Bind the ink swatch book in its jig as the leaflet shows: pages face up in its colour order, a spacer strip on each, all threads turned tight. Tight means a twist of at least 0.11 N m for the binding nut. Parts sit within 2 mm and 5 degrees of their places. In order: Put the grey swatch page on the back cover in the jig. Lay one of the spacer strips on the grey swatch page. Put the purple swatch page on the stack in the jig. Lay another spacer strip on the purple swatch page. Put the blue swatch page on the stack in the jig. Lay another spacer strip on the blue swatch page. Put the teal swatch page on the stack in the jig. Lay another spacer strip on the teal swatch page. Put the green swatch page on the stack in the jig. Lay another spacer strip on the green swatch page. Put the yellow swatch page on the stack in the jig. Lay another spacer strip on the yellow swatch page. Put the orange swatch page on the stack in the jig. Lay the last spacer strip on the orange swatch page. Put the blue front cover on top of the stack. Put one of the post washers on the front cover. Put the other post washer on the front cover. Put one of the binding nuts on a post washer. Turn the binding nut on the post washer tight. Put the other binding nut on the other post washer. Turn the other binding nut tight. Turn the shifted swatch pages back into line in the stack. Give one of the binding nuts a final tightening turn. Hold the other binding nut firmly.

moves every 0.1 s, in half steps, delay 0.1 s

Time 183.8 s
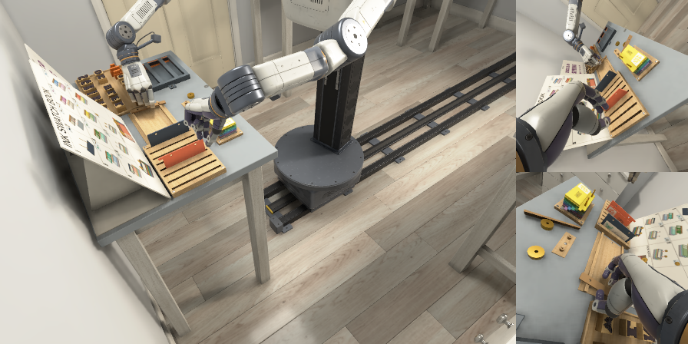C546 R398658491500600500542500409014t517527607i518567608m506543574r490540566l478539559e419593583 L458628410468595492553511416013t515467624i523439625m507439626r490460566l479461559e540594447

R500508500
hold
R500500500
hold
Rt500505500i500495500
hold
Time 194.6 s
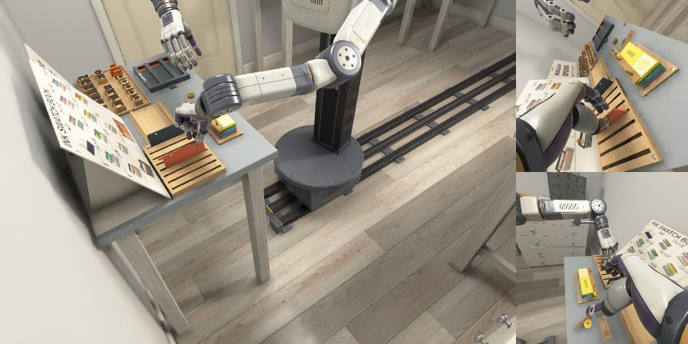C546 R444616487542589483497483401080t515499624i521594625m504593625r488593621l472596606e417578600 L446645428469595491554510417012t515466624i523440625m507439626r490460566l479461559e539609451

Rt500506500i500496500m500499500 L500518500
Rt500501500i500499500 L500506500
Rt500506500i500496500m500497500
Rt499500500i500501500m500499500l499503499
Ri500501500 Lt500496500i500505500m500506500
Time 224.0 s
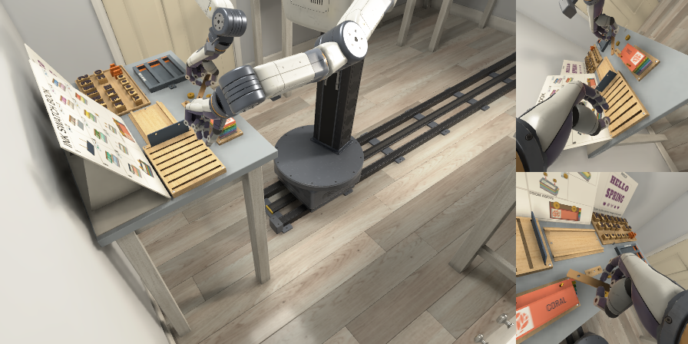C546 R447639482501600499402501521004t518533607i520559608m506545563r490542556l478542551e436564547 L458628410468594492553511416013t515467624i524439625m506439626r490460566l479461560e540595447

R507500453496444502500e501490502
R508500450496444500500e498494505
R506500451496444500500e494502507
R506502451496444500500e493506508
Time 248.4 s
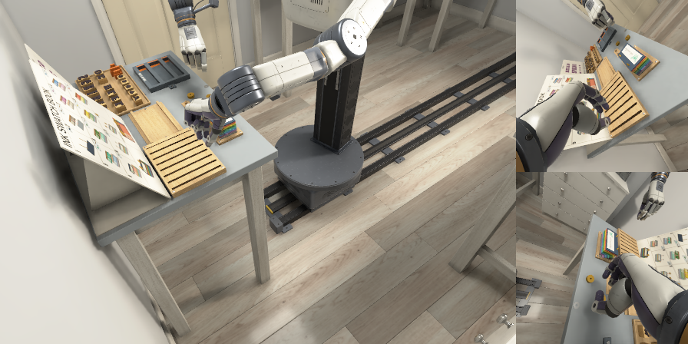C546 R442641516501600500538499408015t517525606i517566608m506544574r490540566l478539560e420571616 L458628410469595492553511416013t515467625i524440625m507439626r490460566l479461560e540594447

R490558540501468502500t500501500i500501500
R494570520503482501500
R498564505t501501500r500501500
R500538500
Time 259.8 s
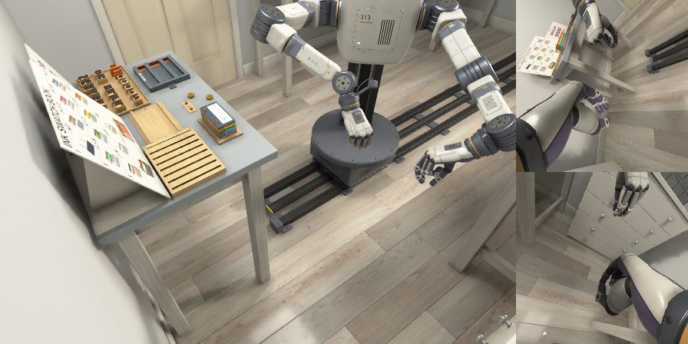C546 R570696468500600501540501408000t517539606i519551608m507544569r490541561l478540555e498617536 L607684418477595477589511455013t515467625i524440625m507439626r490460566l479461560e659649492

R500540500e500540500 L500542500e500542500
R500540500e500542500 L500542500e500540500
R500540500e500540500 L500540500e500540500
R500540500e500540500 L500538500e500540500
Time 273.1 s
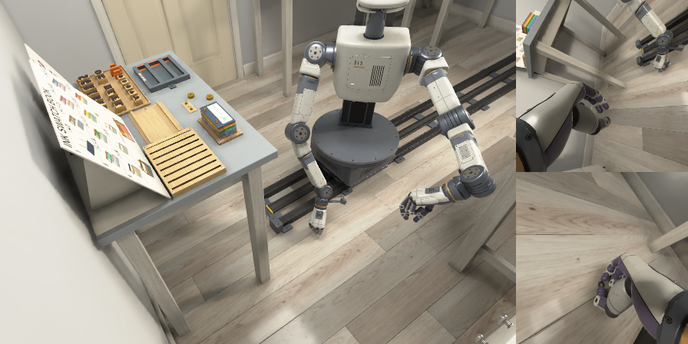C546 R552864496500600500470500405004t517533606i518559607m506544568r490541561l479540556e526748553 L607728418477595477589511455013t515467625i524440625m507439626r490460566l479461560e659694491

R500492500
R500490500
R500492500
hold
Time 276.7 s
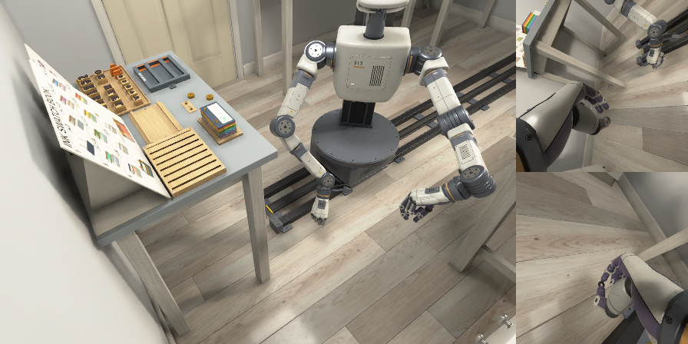C546 R554836492500600499475499403004t517533606i518559608m506544568r490541561l479540555e507732547 L607728418477595477589511455013t515467625i524440625m507439626r490460566l479461560e659694491

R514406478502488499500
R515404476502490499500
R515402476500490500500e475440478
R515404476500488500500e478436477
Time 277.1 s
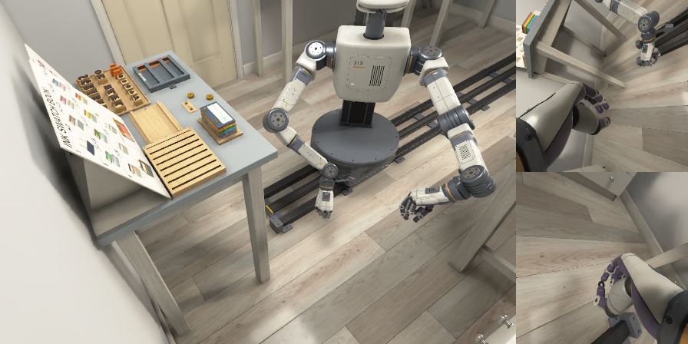C546 R557819488500600500481500402004t517533606i518559608m506544568r490541561l479540555e502723544 L607728418477595477589511455013t515467625i524440625m507439626r490460566l479461560e659694491

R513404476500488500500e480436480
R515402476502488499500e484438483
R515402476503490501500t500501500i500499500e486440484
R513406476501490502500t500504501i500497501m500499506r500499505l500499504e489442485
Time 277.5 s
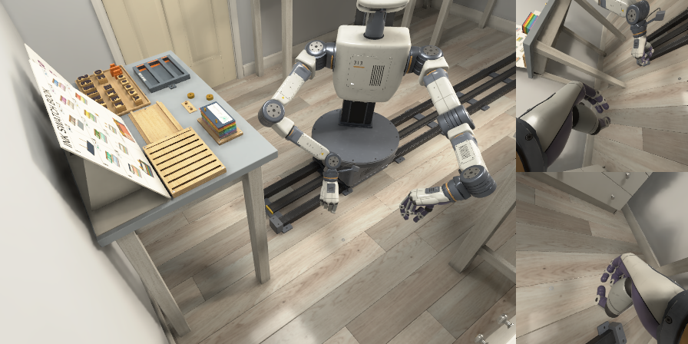C546 R560796483500600500490500400001t517535605i519557607m506544568r490541561l479540555e497707539 L607728418477595477589511455013t515467625i524440625m507439626r490460566l479461560e659694491

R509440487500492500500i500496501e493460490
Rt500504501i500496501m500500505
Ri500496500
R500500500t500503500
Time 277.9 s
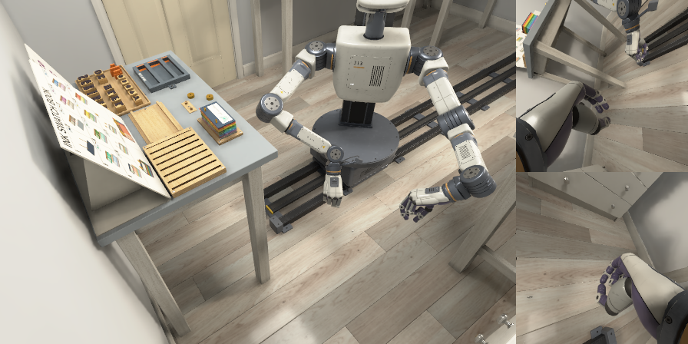C546 R562788481500600500494500400000t517539607i519553608m507543574r490540566l478539559e496702538 L607728418477595477589511455013t515467625i524440625m507439626r490460566l479461560e659694491

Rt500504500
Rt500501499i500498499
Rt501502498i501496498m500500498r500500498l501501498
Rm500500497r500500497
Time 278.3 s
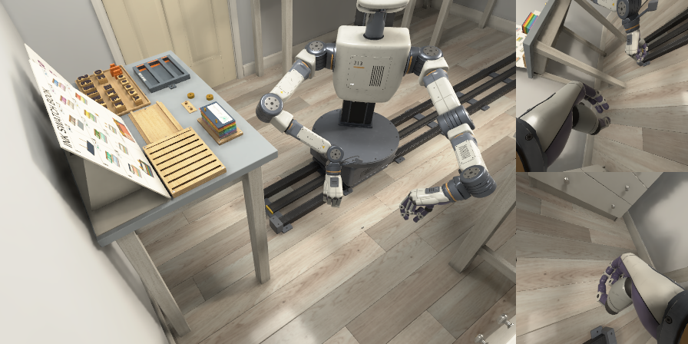C546 R562788481500600500494500400000t517540607i519552608m507543574r490540565l479539559e496702538 L607728418477595477589511455013t515467625i524440625m507439626r490460566l479461560e659694491

Rm500500497r500500497l501500497
Rt500502499m500500497r500501497l500500498
Rt500501500i500499501
Rt500494508i497510511m500500499r500500499
Rt499475517i495532518m500500502r500500501
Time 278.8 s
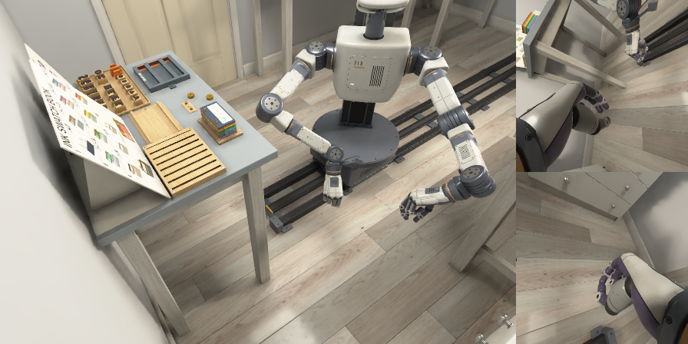C546 R562788481500600500494500400000t518539609i519553612m507543570r490541561l479539556e496702538 L607728418477595477589511455013t515467625i524440625m507439626r490460566l479461560e659694491

Rt499457516i496547513r500500502l500500502
Rt498460508i498540503r500500504
Rt500475501i501522498m500500503r500499503l501499502
Rt499488498i501509498r500500502l500500502
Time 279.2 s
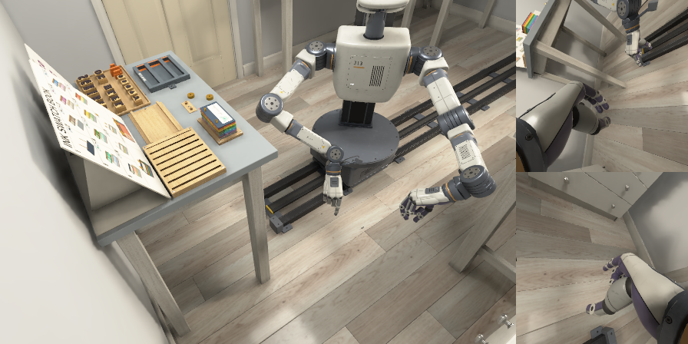C546 R562788481500600500494500400064t516494624i515603624m507543572r490540565l478539558e496702538 L607728418477595477589511455013t515467625i524440625m507439626r490460566l479461560e659694491

Rt499494499r500500501l500500502
Rl500500501
R513516505500496500500t499515501i500489501
R539542513500488500500i500488501
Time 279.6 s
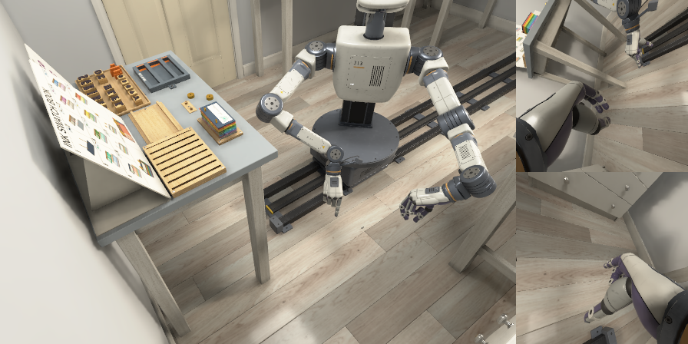C546 R562789481500600500494500400066t515492624i515602625m507543574r490540566l478539560e496702538 L607728418477595477589511455013t515467625i524440625m507439626r490460566l479461560e659694491

R560566521500482500500t500514500i500487500
R566572525500480500500t500510500i500488500e548552485
R566572525500480500500t500513500i500487500e551548486
R566572525500480500500t500514500i500487500e550550490
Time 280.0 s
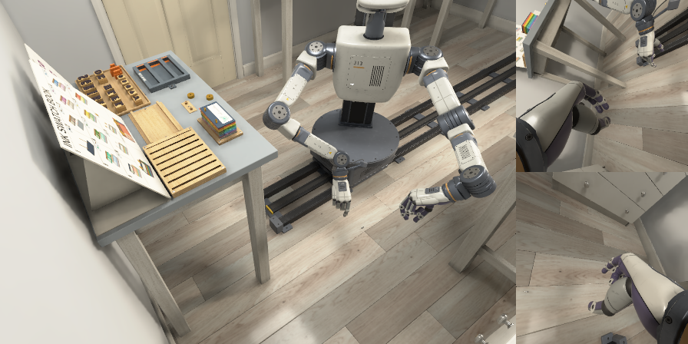C546 R575803486500600500508500400038t515510625i515583625m507543574r490540566l478539560e505712535 L607728418477595477589511455013t515467625i524440625m507439626r490460566l479461560e659694491

R566572525500480500500t500511500i500488500e552552494
R566572525500480500500t500509500i500488500e556552497
R567572522499480498500t500508500i500489500 L500500500
R565572523499480498500t500509500i500489500e551566516
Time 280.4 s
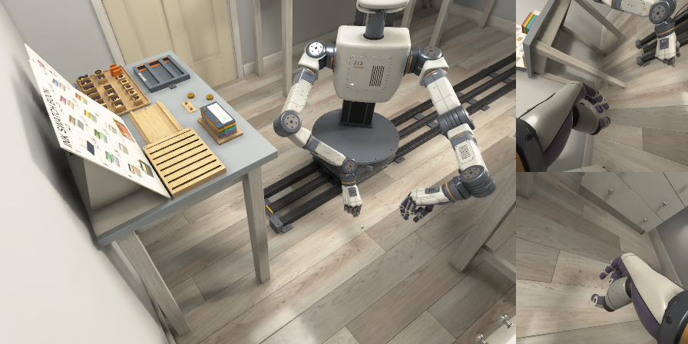C546 R589818491500600500522500402017t515524625i515568625m507543574r490540566l478539560e517723534 L607728418477595477589511455013t515467625i524440625m507439626r490460566l479461560e659694491

R564572524500480500500t500509500i500495500e554566522
R564570524498480501500t500504500i500496500e558556517
R555570519498482501500t500500499e558552522
R542570516500488500500t501503499i501494499m500500498r500500499l501500499e550556532
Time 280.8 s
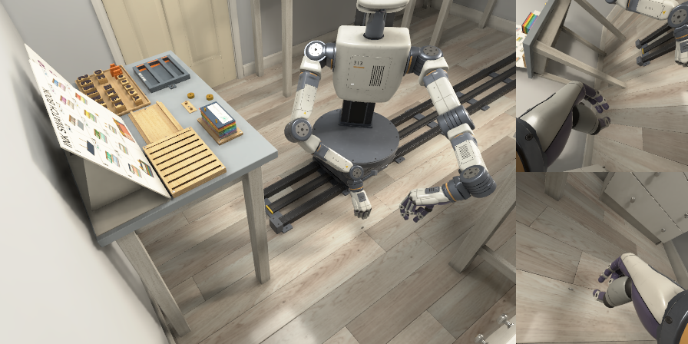C546 R602833496499600500536500407007t515530624i515562626m507543574r490540566l478539560e529735538 L608728418477595477589511455013t515467625i524440625m507439626r490460566l479461560e659694491

R526564510499492498500t500499500i500499500m499500500r500500501l501500500
R514562507t500504499i500497499m500500499r500500499l500500499
R505556502t500501500i500503500m500500501r500500501l500500501
R503554501500500500500i500502500
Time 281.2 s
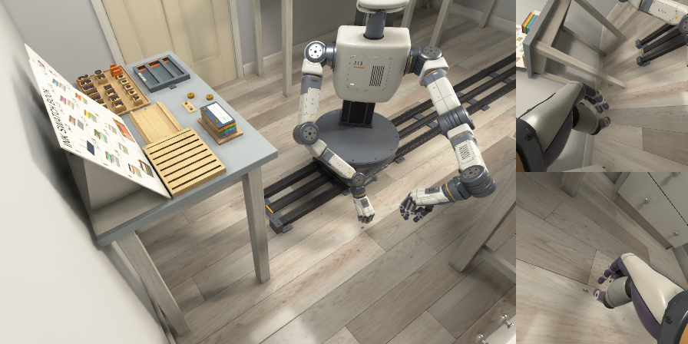C546 R605846497500600500539500408003t515533624i516559625m506543573r490540566l479539559e537744544 L607728418477595477589511455013t515467625i524440625m507439626r490460566l479461560e659694491

R500542500
R500522500
hold
hold
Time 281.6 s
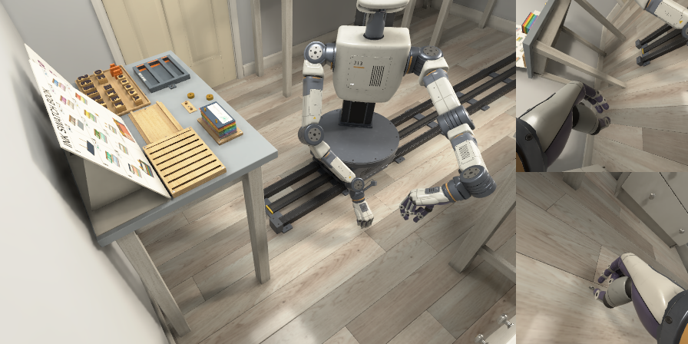C546 R605851497500600500539500408004t515533624i516561625m506543574r490540566l479539560e541747547 L607728418477595477589511455013t515467625i524440625m507439626r490460566l479461560e659694491

hold
R502514499
R502526499
R502528499
R499522498e520516520
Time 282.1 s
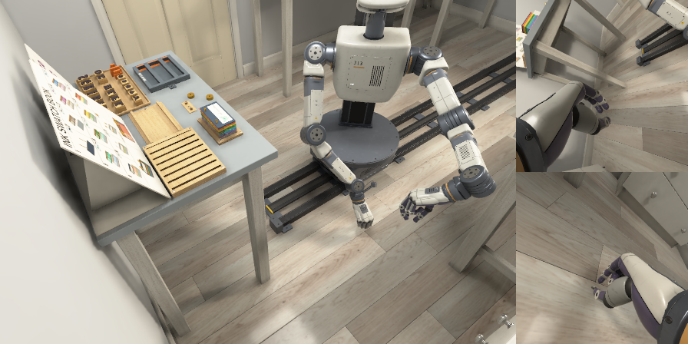C546 R606855497500600500539500408004t515533624i516561625m506543574r490540566l479539560e545749549 L607728418477595477589511455013t515467625i524440625m507439626r490460566l479461560e659694491

R502520499e519518522
R500520500
R500512500
hold
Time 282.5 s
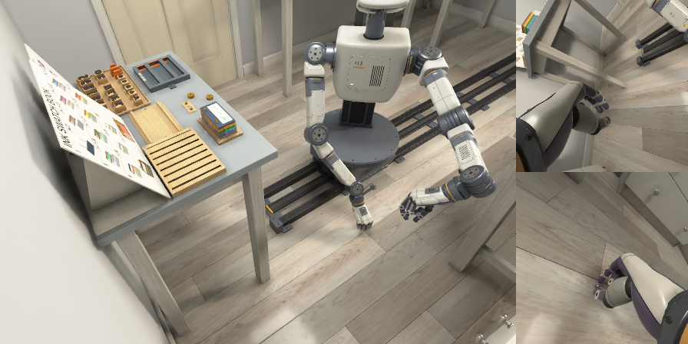C546 R606858497500600500539500408004t515533624i516561625m506543574r490540567l479539560e548751552 L607728418477595477589511455013t515467625i524440625m507439626r490460566l479461560e659694491

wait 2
Rt500503501i500497501
hold
Rt500504500i500495500
Rt500506500i501493500
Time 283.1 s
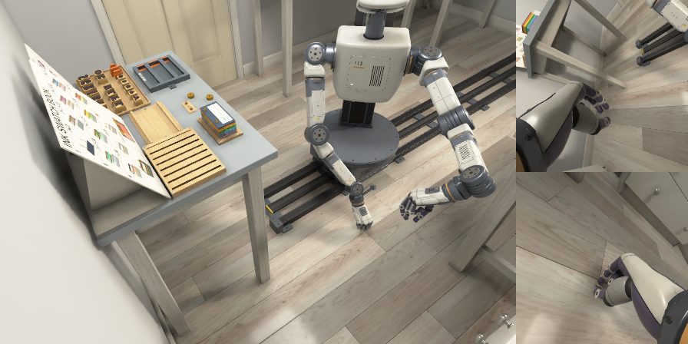C546 R606859497500600500539500408001t515535625i516558626m506543574r490540566l479539560e548751552 L607728418477595477589511455013t515467625i524440625m507439626r490460566l479461560e659694491

Ri501494500
Rt500505500i501495499
Rt500503499i501495499
Rt500507497i501492497m500500498r500500498l500500498
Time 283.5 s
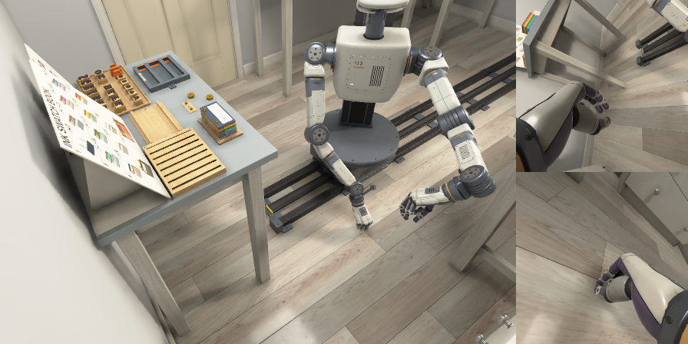C546 R606859497500600500539500408000t515539625i517553626m506543574r490540566l479539560e548751552 L607728418477595477589511455013t515467625i524440625m507439626r490460566l479461560e659694491

Rt501509496i502489496m500500497r500500497l501500497
Ri501490497m500500497r500500497
Rt501507498i501493498m500500497r500500497l501501497
Rt501504499i500496499m500500497r500500497
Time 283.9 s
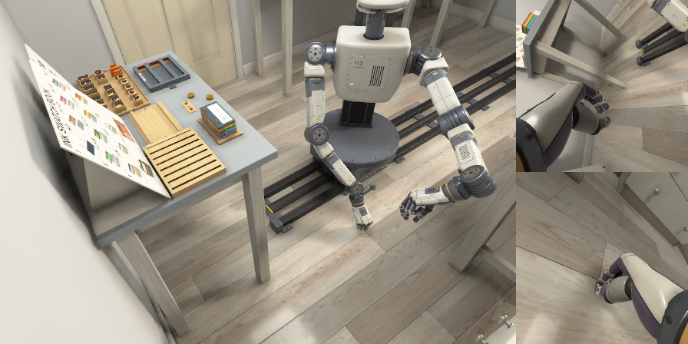C546 R606859497500600500539500408000t515540624i517551626m506544571r490540563l479539557e548751552 L607728418477595477589511455013t515467625i524440625m507439626r490460566l479461560e659694491

R500492500m500500497r500500497l500500498
R500482500r500501498l500501498e478498499
R500476500l500501499e471498500
R498476501e472498502
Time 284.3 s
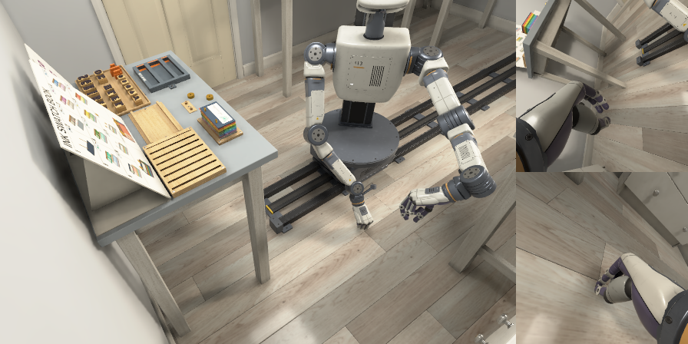C546 R606856497500600500539500408000t515539624i517551626m507544568r490541560l479540554e545751552 L607728418477595477589511455013t515467625i524440625m507439626r490460566l479461560e659694491

R500476500
R497478499
R502484499
hold
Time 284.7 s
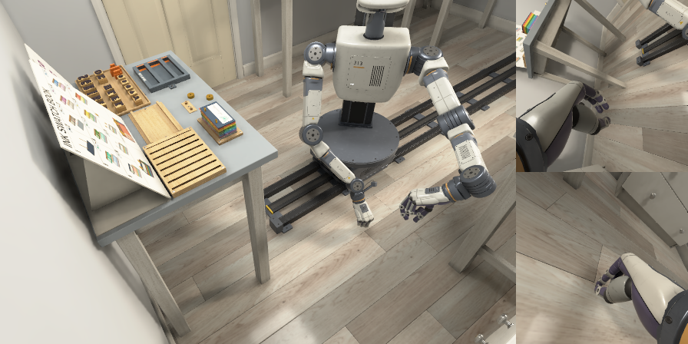C546 R606851497500600500539500408000t515539624i517551626m507544568r490541560l479541554e540750551 L607728418477595477589511455013t515467625i524440625m507439626r490460566l479461560e659694491

hold
hold
R500476500
R497452499
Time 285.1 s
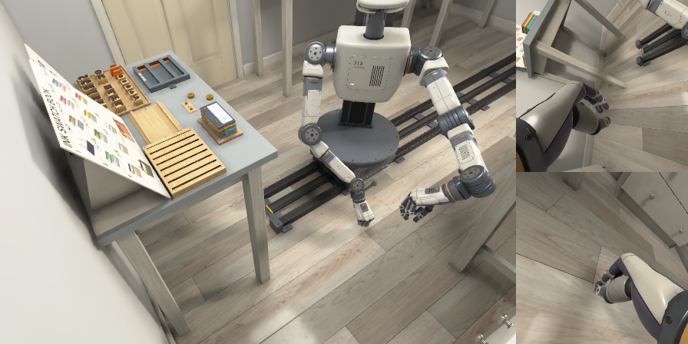C546 R606850497500600500539500408000t515539624i517551626m507544568r490541560l479541554e539750551 L607728418477595477589511455013t515467625i524440625m507439626r490460566l479461560e659694491

R490434492500502500500
R483432486500504500500t502507498e450468477
R476430482500506500500i501495498e451464474
R473430479500506500500t501508498i501494498m500501498r500501499l500500499
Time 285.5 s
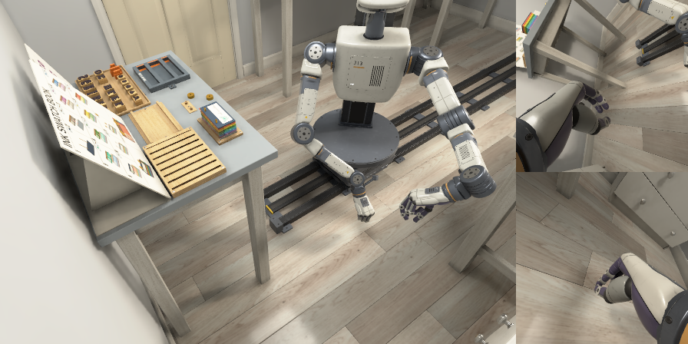C546 R603836495500600499537500407000t516540624i517552626m507544568r490541560l479541554e529744547 L607728418477595477589511455013t515467625i524440625m507439626r490460566l479461560e659694491

R472428477502506499500t501509497i501492497r500501498
R472428477502504499500m500500497l500501498
R472430477500504500500m500500497r499501498e460460481
R475434478500506500500r499501498l500501498e465460481
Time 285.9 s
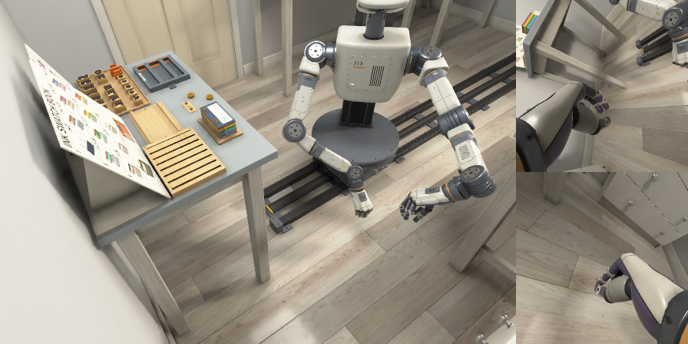C546 R597821490500600500533500406000t515540624i517552626m507544564r490542558l478541552e520736543 L607728418477595477589511455013t515467625i524440625m507439626r490460566l479461560e659694491

R485458487e479474488
R496484495e492492497
hold
hold
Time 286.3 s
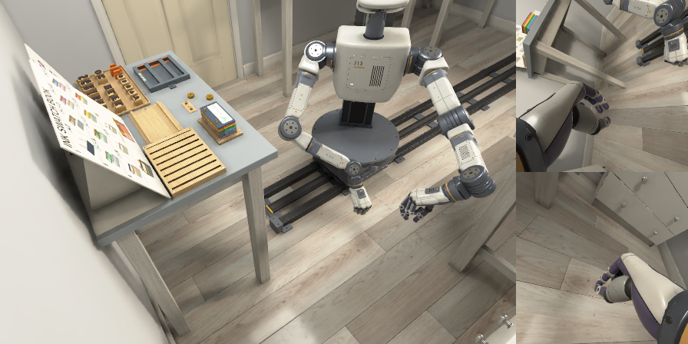C546 R595816488500600500532500405000t515540624i517552626m507544563r490543557l478542551e517733542 L607728418477595477589511455013t515467625i524440625m507439626r490460566l479461560e659694491

R488464492500504500500
R477428484500508500500
R471408476500510500500e464452483
R474412477500512500500e470450483
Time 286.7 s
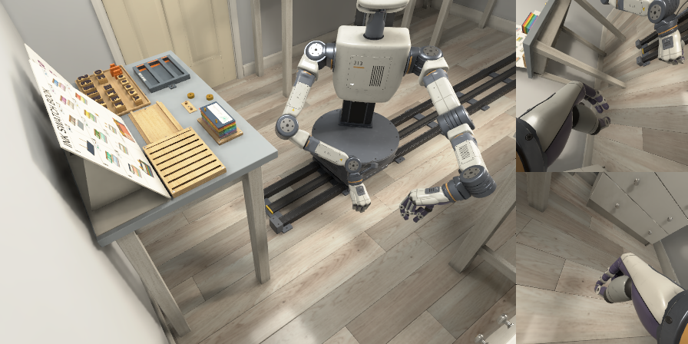C546 R592804486500600500527500404000t515540624i517552626m507544563r490543557l478542551e512728540 L607728418477595477589511455013t515467625i524440625m507439626r490460566l479461560e659694491

R474410477500512500500e471450485
R473410479501510502500e473454488
R472410477501510502500e475454487
R472410477500512500500e475452489
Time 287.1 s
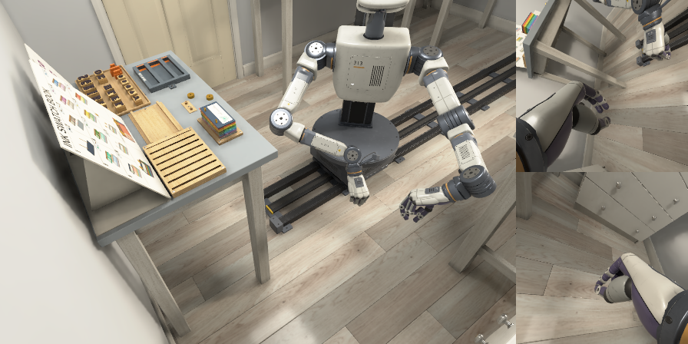C546 R586786481500600500520500402000t515540624i517552626m507544563r490543557l478542551e506718537 L607728418477595477589511455013t515467625i524440625m507439626r490460566l479461560e659694491

R472410477500512500500e478450490
R473412479502510499500e481450491
R475412478503510501500
R472410477501510502500
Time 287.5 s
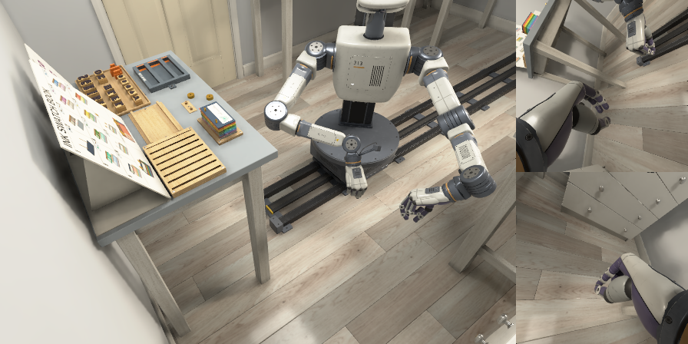C546 R580767477500600500512500401000t515540624i517552626m507544563r490543557l478542551e502708536 L607728418477595477589511455013t515467625i524440625m507439626r490460566l479461560e659694491

R474410477500510500500
R472412477500510500500
R472410477500512500500e489448494
R473410479500512500500e492444493
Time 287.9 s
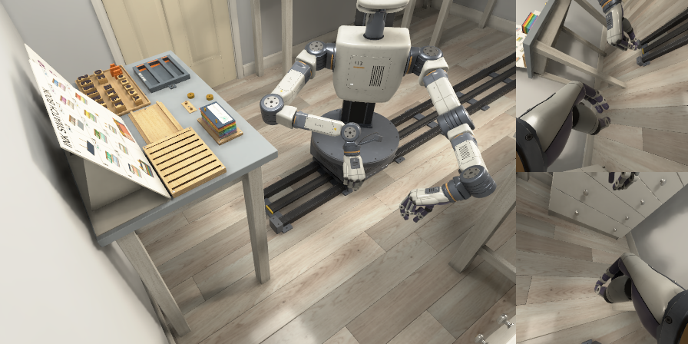C546 R575749472500600500504500400000t515540624i517552626m507544563r490543557l478542551e499699535 L607728418477595477589511455013t515467625i524440625m507439626r490460566l479461560e659694491

R475410478500510500500
R475416478501510502500
R483446486
R493478494
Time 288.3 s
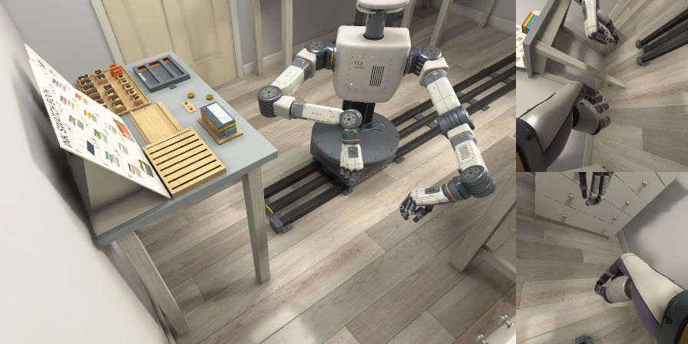C546 R570733468500600500498500400000t515540624i517552626m507544563r490543557l478542551e498690534 L607728418477595477589511455013t515467625i524440625m507439626r490460566l479461560e659694491

hold
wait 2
R500498500 L500496500
R500492500e500490500 L500490500e500490500
R500482500e500480500 L500482500e500482500
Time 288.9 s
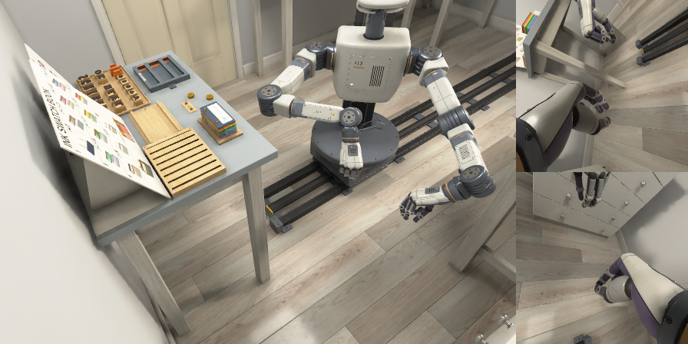C546 R570732468499600500498500400000t515540624i517552626m507544563r490543557l478542551e498689534 L607727418477595477589511455013t515467625i524440625m507439626r490460566l479461560e659693491

R500476500e500474500 L500476500e500476500
R500472500e500470500 L500472500e500470500
R500464500e500464500 L500464500e500464500
R500456500e500458500 L500456500e500458500
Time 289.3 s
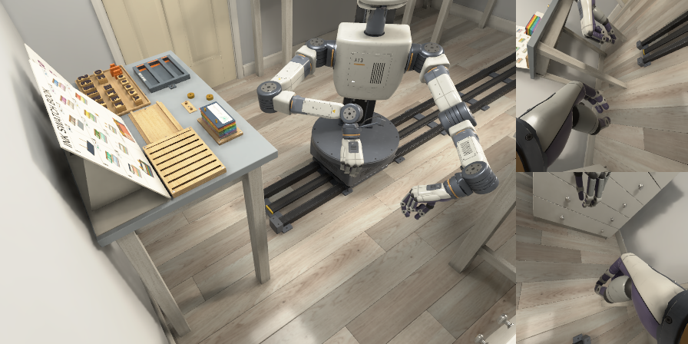C546 R570727468499600500498500400000t515540624i517552626m507544563r490543557l478542551e498683534 L607722418477595477589511455013t515467625i524440625m507439626r490460566l479461560e659687491

R500452500e500458500 L500452500e500458500
R500456500e500460500 L500456500e500460500
R501456502e500460500 L500456500e499460503
R503458501e500458500 L500460500e500458500
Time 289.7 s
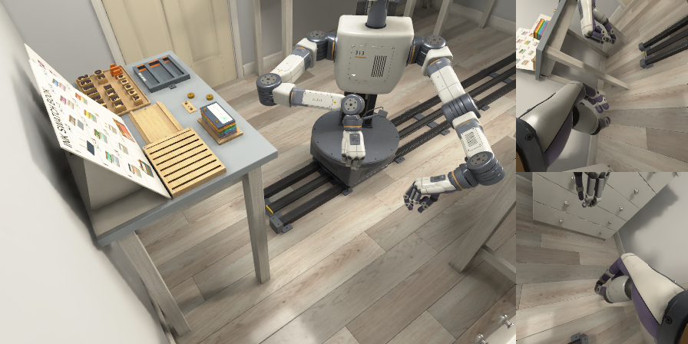C546 R570718468499600500498500400000t515540624i517552626m507544563r490543557l478542551e498674534 L607713418477595477589511455013t515467625i524440625m507439626r490460566l479461560e659679491

R502460499e500460500 L500460500e500458500
R500460500e500460500 L500460500e500460500
R500462500e498462501 L500460500e500462500
R500466500e498464501 L500466500e500466500
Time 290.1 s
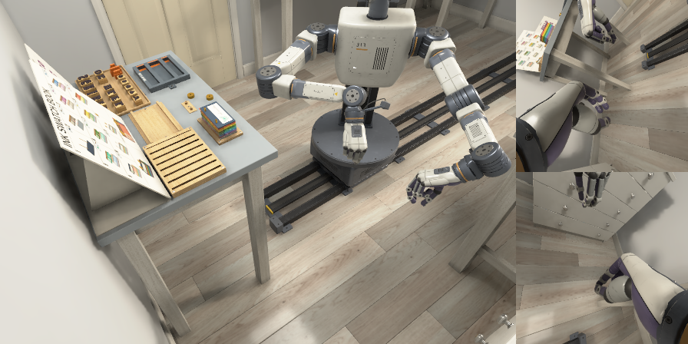C546 R570709468499600500498500400000t515540624i517552626m507544563r490543557l478542551e498666534 L607704418477595477589511455013t515467625i524440625m507439626r490460566l479461560e658670491

R500470500e498468501 L500470500e500468500
R500466500e498468501 L500468500e500466500
R500462500e498464501 L500464500e500464500
R500464500e500464500 L500464500e500464500
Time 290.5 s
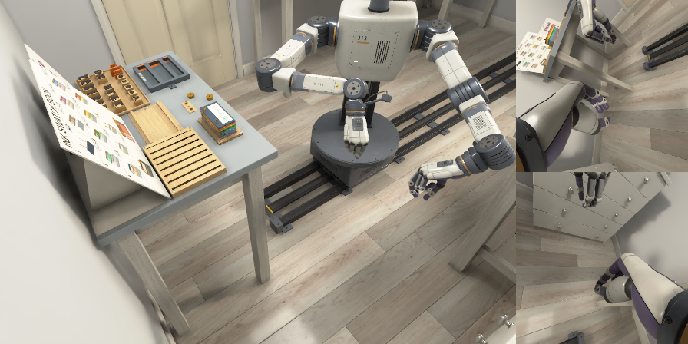C546 R570702468499600500498500400000t515540624i517552626m507544563r490543557l478542551e498659534 L607697418477595477589511455013t515467625i524440625m507439626r490460566l479461560e659663491

R500468500e498466501 L500466500e500466500
R500466500e500466500 L500464500e500464500
R500462500e500462500 L500462500e500462500
R500462500e500462500 L500462500e500462500
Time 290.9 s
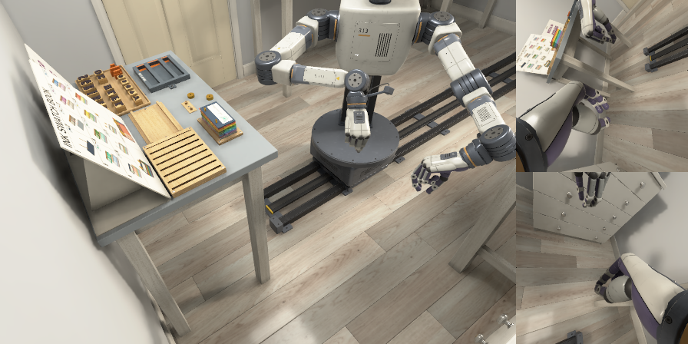C546 R570695468499600500498500400000t515540624i517552626m507544563r490543557l478542551e498652534 L607690418477595477589511455013t515467625i524440625m507439626r490460566l479461560e659656491

R500466500e500464500 L500466500e500466500
R500466500e498466501 L500468500e500468500
R500466500e498466501 L500466500e500466500
R500466500e500466500 L500466500e500466500
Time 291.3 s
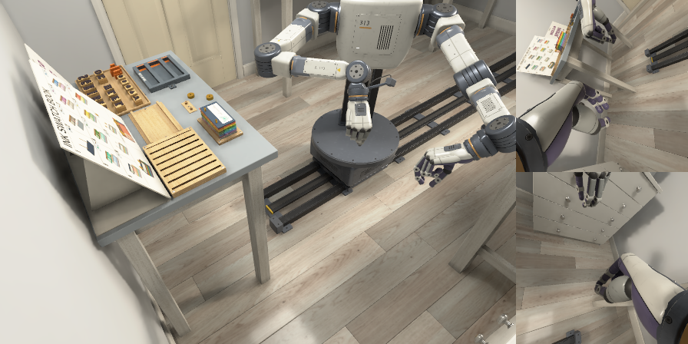C546 R570688468499600500498500400000t515540624i517552626m507544563r490543557l478542551e498644534 L607683418477595477589511455013t515467625i524440625m507439626r490460566l479461560e659649491

R500466500e500468500 L500466500e500466500
R500466500e500468500 L500468500e500466500
R500462500e500464500 L500462500e500462500
R500464500e500462500 L500462500e501462502
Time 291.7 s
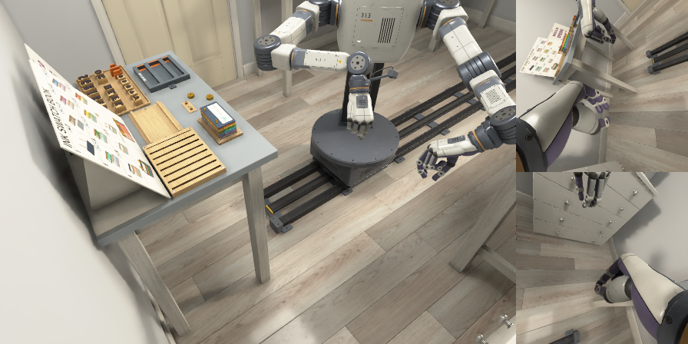C546 R570681468499600500498500400000t515540624i517552626m507544563r490543557l478542551e498637534 L607676418477595477589511455013t515467625i524440625m507439626r490460566l479461560e659642491

R500462500e500460500 L500460500e500462500
R500464500e500464500 L500464500e500464500
R500466500e500466500 L500466500e500466500
R500466500e500466500 L500468500e500466500
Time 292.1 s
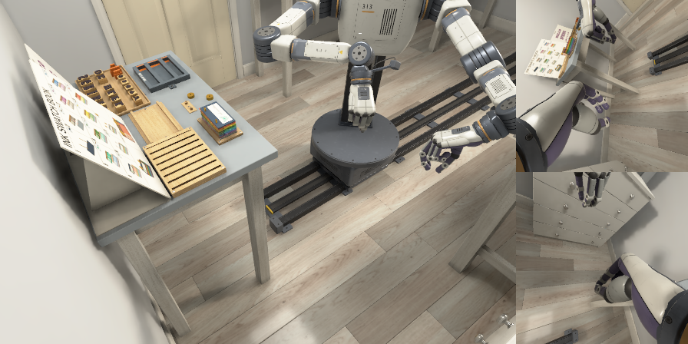C546 R570673468499600500498500400000t515540624i517552626m507544563r490543557l478542551e498630534 L607668418477595477589511455013t515467625i524440625m507439626r490460566l479461560e659634491

R500464500e500464500 L500464500e500464500
R500464500e500464500 L500466500e500464500
R500464500e500462500 L500462500e500464500
R500466500e500466500 L500466500e500466500
